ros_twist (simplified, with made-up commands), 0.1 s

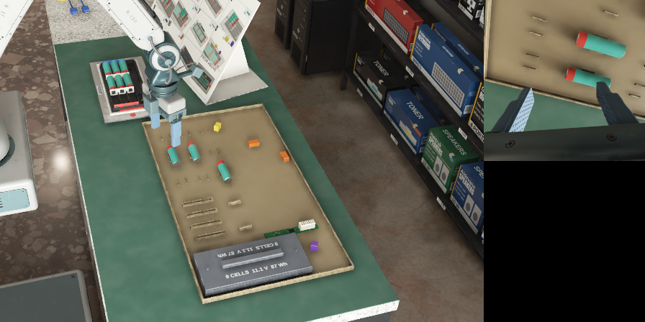R 481 -14 64, 1 0 -100, 35 -93 0, 75. Base. Camera 219 -1300 1105, 25 71 -65, 95 -30 4

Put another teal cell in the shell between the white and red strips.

twist: {linear: {x: 0.025, y: -0.101, z: -0.027}, angular: {x: 0.00, y: 0.00, z: -0.99}}
gripper: {position: 0.075}
cmd_vel: {linear: {x: 0.000, y: 0.000}, angular: {z: 0.00}}
